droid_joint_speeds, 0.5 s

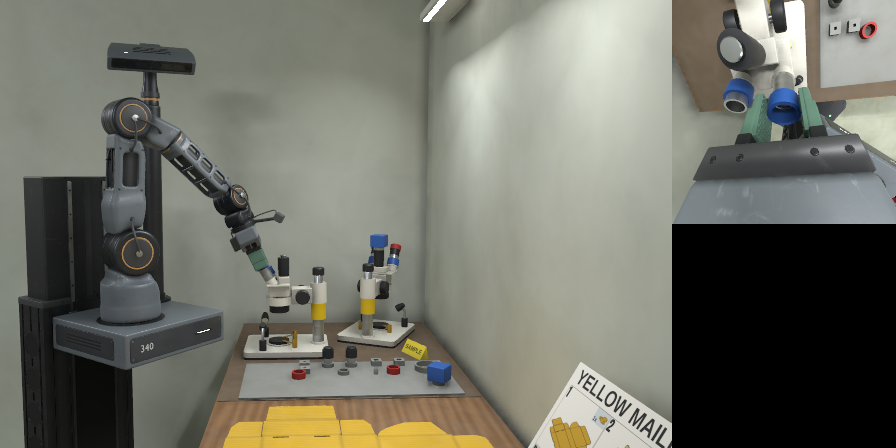R joints -73 -6 138 -26 30 52, 201 314 1055, 31 27 -91, 66 -75 0, 35. Torso joints 546. Base. Camera 1295 -915 1306, -56 82 -9, 82 57 1

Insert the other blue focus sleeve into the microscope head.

[-0.07, -0.02, 0.13, -0.60, -0.17, 0.63, 0.99, 0.000, 0.000, 0.000, 0.000]
